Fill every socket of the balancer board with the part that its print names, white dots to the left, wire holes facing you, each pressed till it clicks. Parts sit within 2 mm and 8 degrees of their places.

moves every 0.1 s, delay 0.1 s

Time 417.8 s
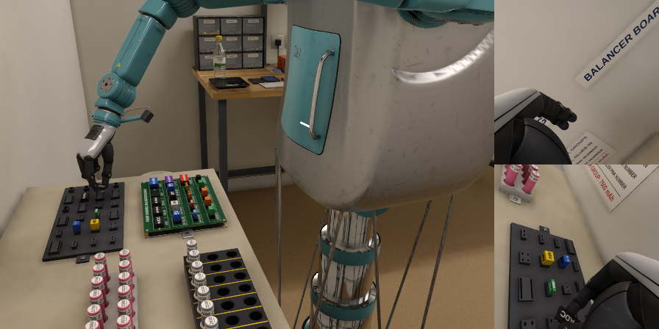C523 R416605464501600500459500409004t515534624i516560626m506545563e460502515 L428495410499600500597501526096t515512623i521394624m504394625e487485365

R519498508500457499500e503517503
R519499508500457499500e503521500
R519499508500457499500e502522495
R519500508500457499500e499516487
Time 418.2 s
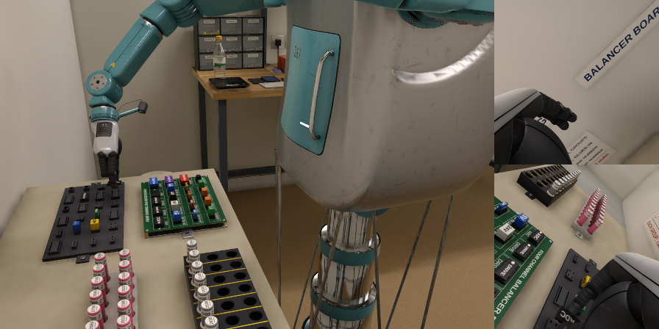C523 R424604466501600500519500402004t515534624i516560626m506545563e461509517 L428495410499600500597501526096t515512623i521394624m504394625e487485365

R519500507499456499500
R520501506499455499500
R520501506500455499500
R520502507500455499500
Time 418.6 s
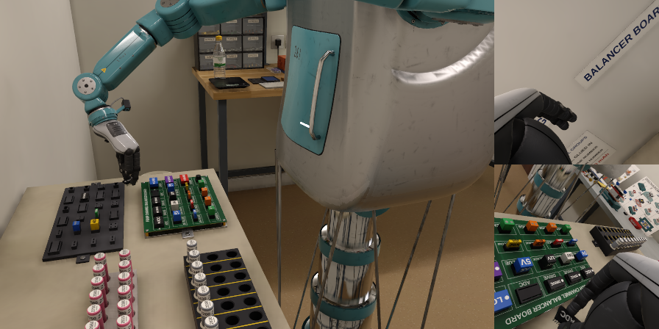C523 R432604470502600500575499434004t515534624i516560626m506545563e460514510 L428495410499600500597501526096t515512623i521394624m504394625e487485365

R520503507500455500500e497501485
R519505506500457500500
R517509506500463499500
R513512505500471499500e500508493
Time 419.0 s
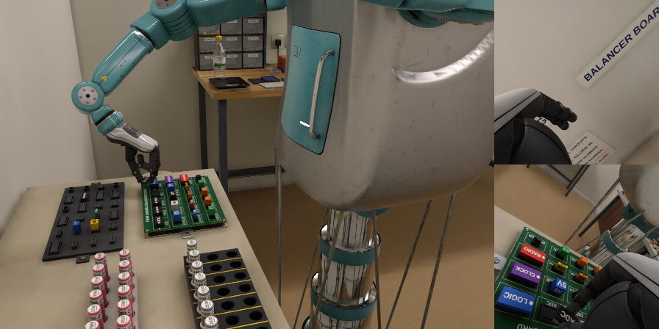C523 R441605473502600500600498495004t515534624i516560626m506545563e458515503 L428495410499600500597501526096t515512623i521394624m504394625e487485365

R507512502500484499500e502511496
R502511500500495500500
R500509500
R500507500
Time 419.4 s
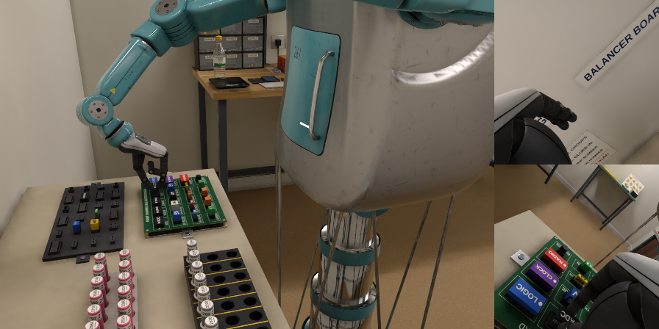C523 R444610474502600501597497523004t515534624i516560626m506545563e459518501 L428495410499600500597501526096t515512623i521394624m504394625e487485365

hold
hold
hold
R500500499500500498500
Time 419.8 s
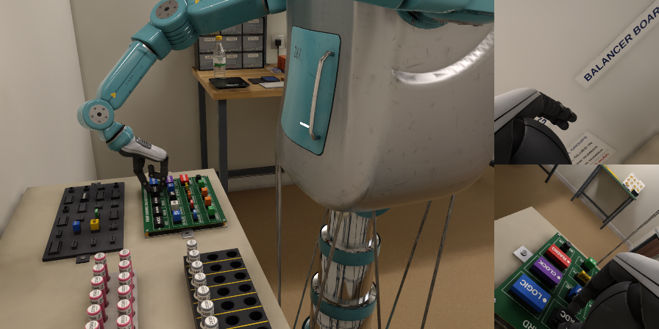C523 R444612474502600501597498522004t515534624i516560626m506545563e459519500 L428495410499600500597501526096t515512623i521394624m504394625e487485365

R500501499500500497500
R499502499
R499503500
R500504501
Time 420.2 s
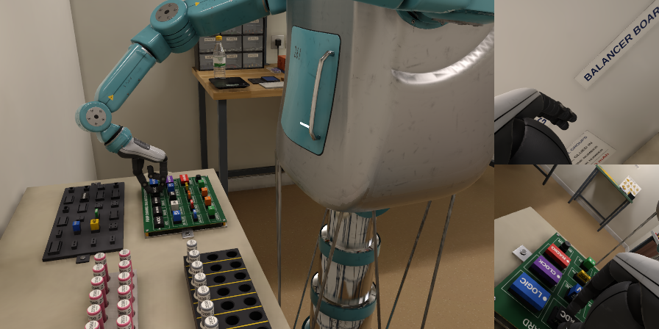C523 R444613474505600501597495522004t515534624i516560626m506545563e459521498 L428495410499600500597501526096t515512623i521394624m504394625e487485365

R500504501
R500503500
hold
hold
R500501500
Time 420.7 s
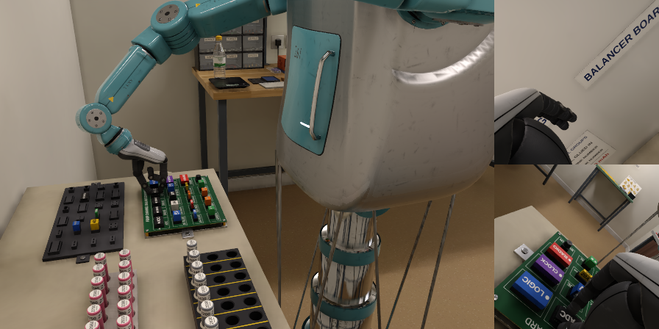C523 R444613474505600501597495522004t515534624i516560626m506545563e459522498 L428495410499600500597501526096t515512623i521394624m504394625e487485365

R500500500
R500497500
R500494500
R500495500
hold
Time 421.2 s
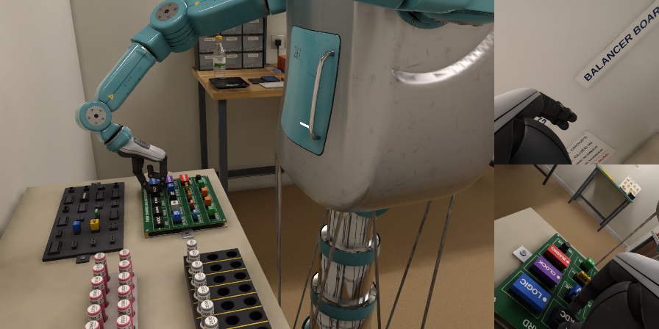C523 R444612474505600501597495522004t515534624i516560626m506545563e459521499 L428495410499600500597501526096t515512623i521394624m504394625e487485365

hold
R500501500
R500502500501500500500
R500503500
R500503500
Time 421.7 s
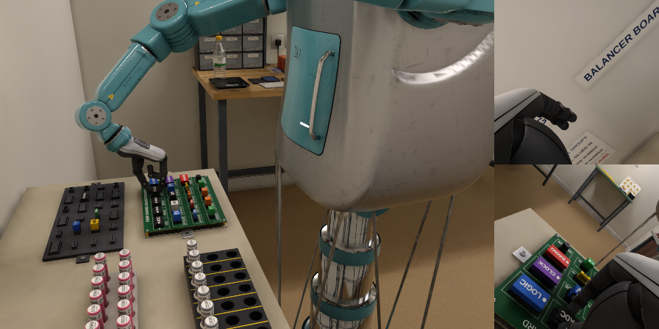C523 R444612474505600502597495522004t515534624i516560626m506545563e459521498 L428495410499600500597501526096t515512623i521394624m504394625e487485365

R500504500
R500504500t502510497i501489496
R500503500
hold
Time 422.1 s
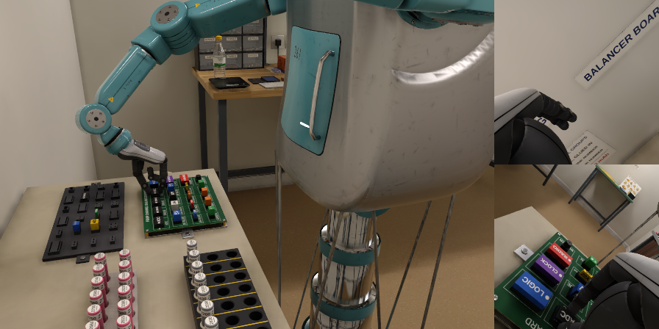C523 R444613474505600502597495522004t515534624i516560626m506545563e459522497 L428495410499600500597501526096t515512623i521394624m504394625e487485365

hold
R500501500t501505499i501495499
R500500500t500501500i500500501
Rt500499500i500501500
Rt500498500i500501500
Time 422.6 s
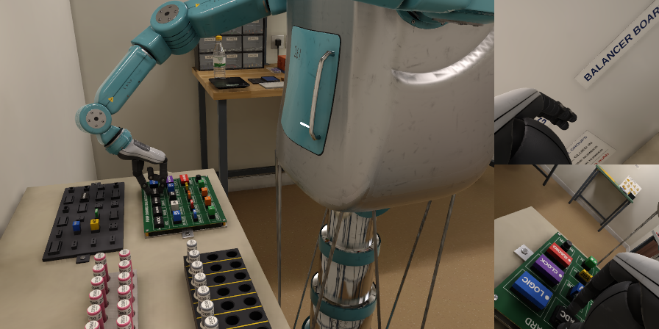C523 R444613474505600502597495522005t515533625i516561626m506545563e459522497 L428495410499600500597501526096t515512623i521394624m504394625e487485365

R500500500t500498500i500502499
R500499500t500497500i499503500
R500494500t500497500
R500490500m500500502
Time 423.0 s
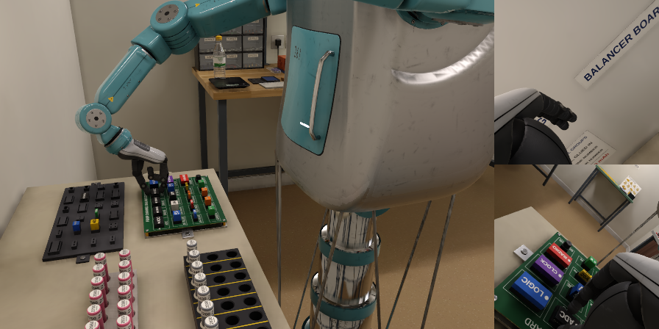C523 R444613474505600502597495522009t515530625i515563626m506545563e459522498 L428495410499600500597501526096t515512623i521394624m504394625e487485365

R500492500m500501504
Rm500499505
Rm500498508
R500500500m500499506
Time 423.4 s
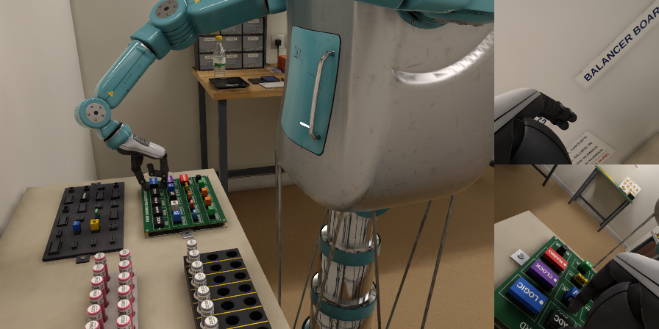C523 R444610474505600502597495522011t515529624i515565626m506545567e459519499 L428495410499600500597501526096t515512623i521394624m504394625e487485365

Rt500503500i501495500m500500506
R500500500499499501500t500505500i501493500
R501500500499499503500t500505500i501492500
R501500500499499503500t500505500i501492500
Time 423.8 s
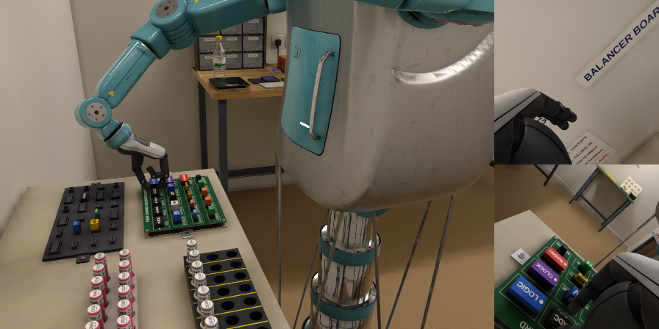C523 R444610474504600501597496523005t515532625i516560626m506544574e459519499 L428495410499600500597501526096t515512623i521394624m504394625e487485365

R501501500499498503500t500505500i501493499
Rt500505500i501493499
R500501500t500505500
R500503500t500505500
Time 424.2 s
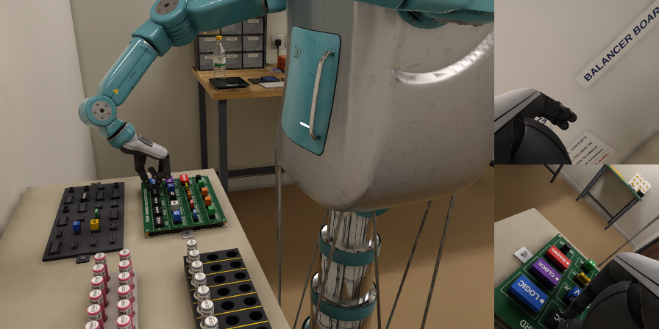C523 R444611474500600500597500525000t515537625i517552626m506544574e459518502 L428495410499600500597501526096t515512623i521394624m504394625e487485365

R501506500t500505500
R502508501t500504499i500496499
R502510501t501508497i502491497m500499498
R502513501t501509496i502489496m500500497
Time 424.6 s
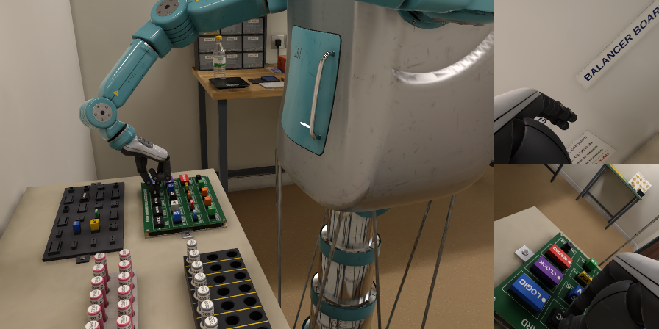C523 R444612474500600500597500525000t515539625i517552626m506544574e459518501 L428495410499600500597501526096t515512623i521394624m504394625e487485365

R503515501500500500500t501510496i502489496
R503515502t501511496i502488495m500500497
R502514502t501512496i502487495m500500497
R500507501t501514496i502486495m500500497
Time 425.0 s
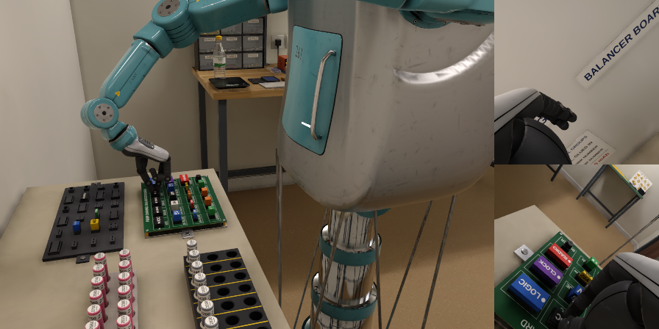C523 R445612474499600500597501525000t516539624i518551625m506544570e459519501 L428495410499600500597501526096t515512623i521394624m504394625e487485365

R498499501
R498498501t500515494i501484493m500500497
Rt501516494i501484493m500500497
Rm500500497
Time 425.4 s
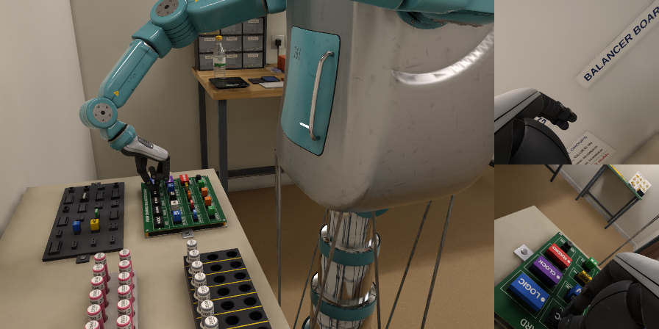C523 R445612474500600500597500525000t516539625i519550625m506544567e459518502 L428495410499600500597501526096t515512623i521394624m504394625e487485365

Rt500509498i499496499m500501497
Rm500501500
Rt501509498i500499500m500500502
Rt501504499i499502501m500499505
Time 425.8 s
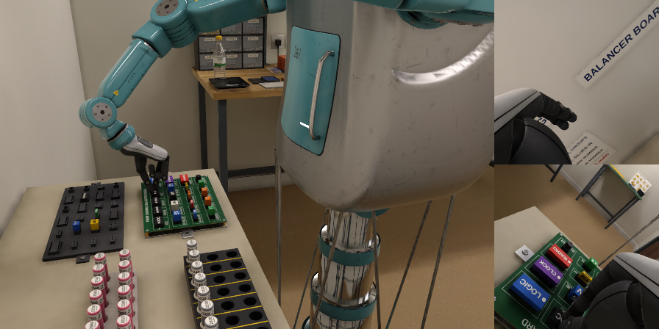C523 R444612474500600500597500525000t514539625i517549625m506545565e459518501 L428495410499600500597501526096t515512623i521394624m504394625e487485366

Rm500499506
Rt502512496i501492497e503506504
Rt502514496i502489496m500500501e506513508
Rt502509498i501494498m500500498e507516510
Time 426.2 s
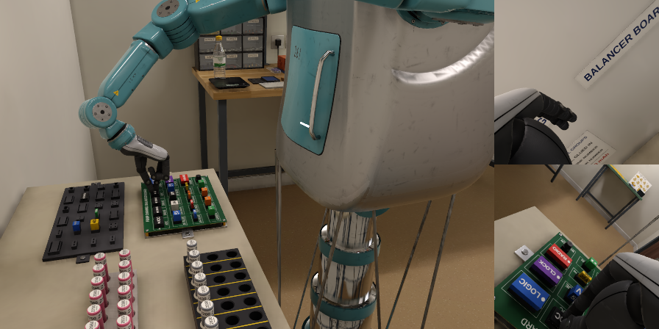C523 R444611474500600500597500525000t514540625i517550625m506544571e459519502 L428495410499600500597501526096t515512623i521394624m504394625e487485365

Rt502502500i500501501m500500499e507517509
Rt502503499m500500502e508517507
R500500500t502510497i501493498m500500503e509517506
Rt503519493i503483493m500500499e509517504
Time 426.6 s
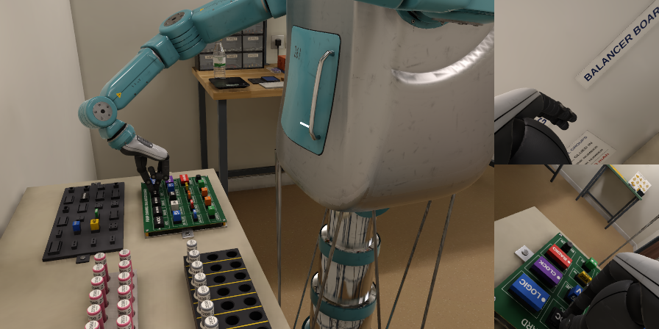C523 R444611474500600500597500525000t514540625i517552626m506544570e463526506 L428495410499600500597501526096t515512623i521394624m504394625e487485365

Rm500500497e509517503
Re510517502
Rt503516494i503485494m500500497e510517501
R500499500m500500497e509516500
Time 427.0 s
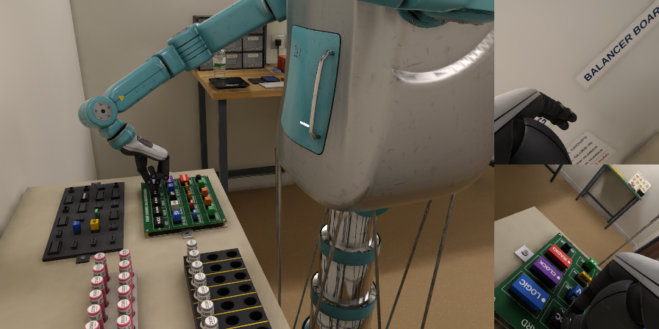C523 R444611474500600500597500525000t514542625i517550625m506544568e467534507 L428495410499600500597501526096t515512623i521394624m504394625e487485365

R500489500t503510496i502491496m500500499
R500476500500501500500t502496499i500504500m500500504
R501470502499511499500t501484500i498520502m500500506
R504471505498524497500t501482500i498519500m500500506
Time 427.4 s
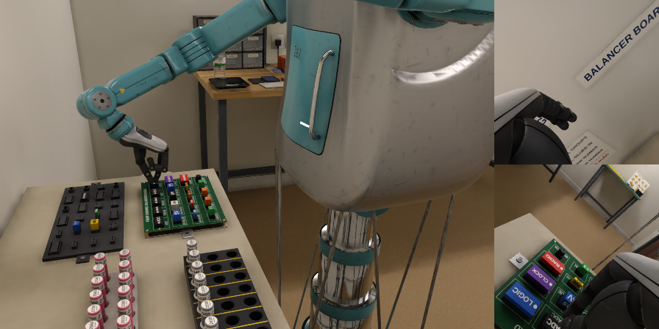C523 R444605474500600500598500522000t514540624i517552625m506543569e469536510 L428495410499600500597501526096t515512623i521394624m504394625e487485365

R505474508497533496500m500500504e511498530
R505478509497537495500t500493500
R505481510498540494500
R506482510498542493500
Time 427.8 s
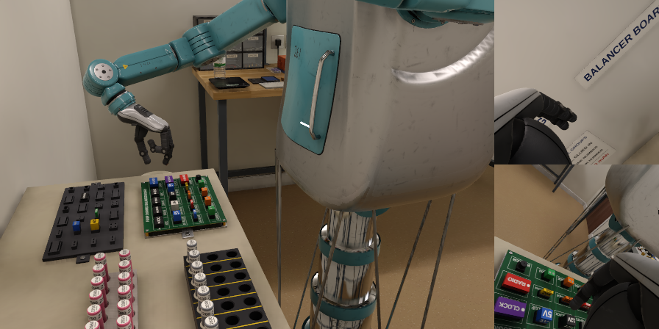C523 R447594478504600495596494473018t515524624i515570625m506543574e473534522 L428495410499600500597501526096t515512623i521394624m504394625e487485365

R506483509499541493500
R506484509499539492500
R505485509500539492500
R505486510500540491500
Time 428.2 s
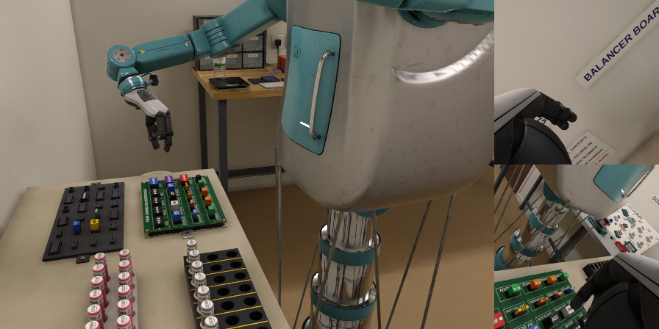C523 R449586481511599489562485423018t515523624i515570625m506543574e483531538 L428495410499600500597501526096t515512623i521394624m504394625e487485365

R506486510501541490500t500501500
R506486510502541490500
R506486509502541489500
R505487509502542488500
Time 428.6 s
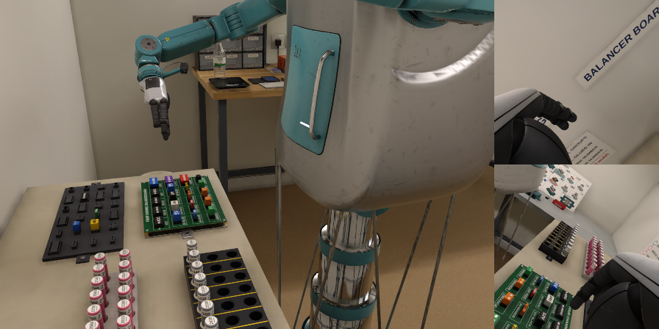C523 R452580485516597484504483401018t515524624i515570625m506543574e495521553 L428495410499600500597500526096t515512623i521394624m504394625e487485365

R505488509503541488500
R505488509504539488500
R504491507503530491500
R503495504502519494500
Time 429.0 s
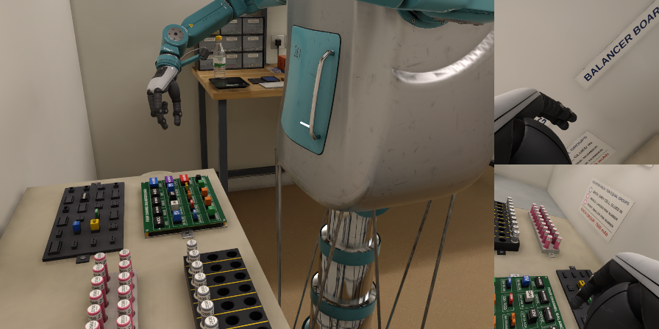C523 R454575489522595478446493416017t515524624i515570625m506543574e505503561 L428495410499600500597501526096t515512623i521394624m504394625e487485365

R501497503501513495500
R501497502501511496500
R501497503502511496500
R501497503502511496500
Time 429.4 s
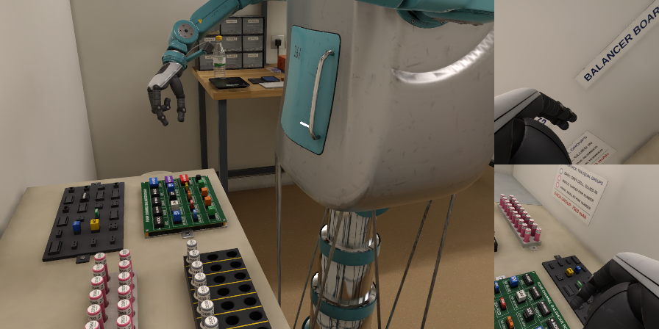C523 R455573490524594475428500430017t515524624i515570625m506543574e508495562 L428495410499600500597501526096t515512623i521394624m504394625e487485365

R501497505502511496500e498477498
R502497505501510497500e489463492
R502498500501508497500e480458486
R501499498501507497500
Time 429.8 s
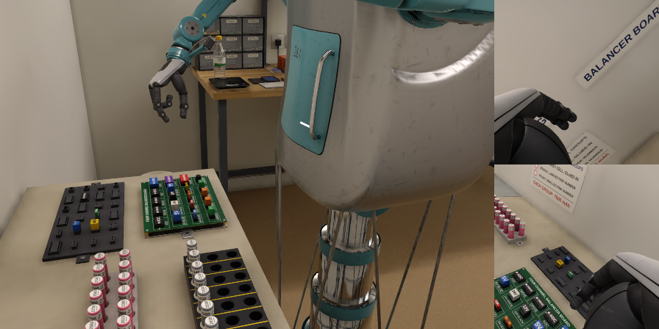C523 R456572492524593474420504441017t515524624i515570625m506543574e506487561 L428495410499600500597501526096t515512623i521394624m504394625e487485365

R501500500501507497500
R501499502501507497500
R502499502502507497500
R502498502502507497500
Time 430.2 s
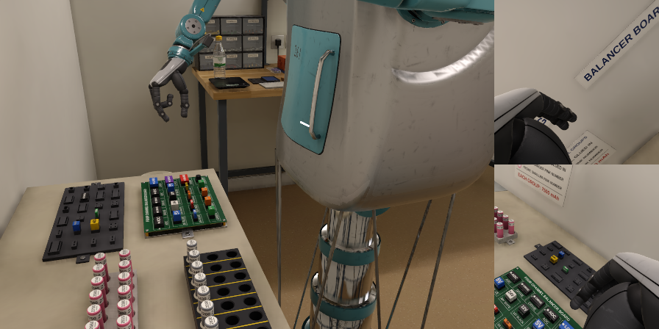C523 R456571492526593473414509450017t515524624i515570625m506543574e499474555 L428495410499600500597501526096t515512623i521394624m504394625e487485365

R501498502501508497500
R501498502501508497500
R502499503502508496500
R503497505503517493500
